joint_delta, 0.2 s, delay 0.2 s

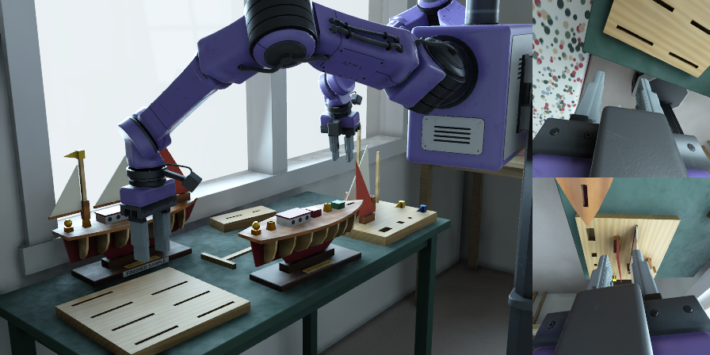R joints 125 40 39 114 -60 -81 -10, 458 -243 251, 3 -24 -97, 100 8 1, 30. L joints 136 62 13 92 -49 -67 30, 477 480 212, 0 0 -100, 4 -100 0, 45. Torso joints 833. Base. Camera -268 1235 598, 53 -81 -24, -84 -55 -2

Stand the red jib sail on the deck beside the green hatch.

R558583415493508457543500
